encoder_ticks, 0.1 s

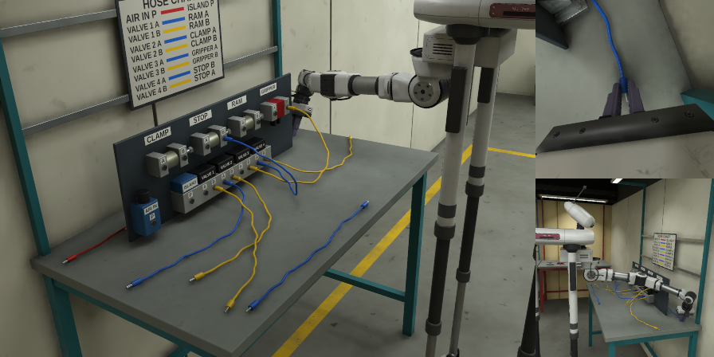R joints 4 84 99 46 -72 -95 -129, 867 -218 15, 9 42 -90, 98 -22 0, 13. Torso joints 665. Base. Camera -279 1596 769, 53 -75 -41, -83 -56 -4
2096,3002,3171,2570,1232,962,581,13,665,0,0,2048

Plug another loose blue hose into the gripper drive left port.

2097,3001,3171,2567,1232,963,583,0,665,0,0,2048
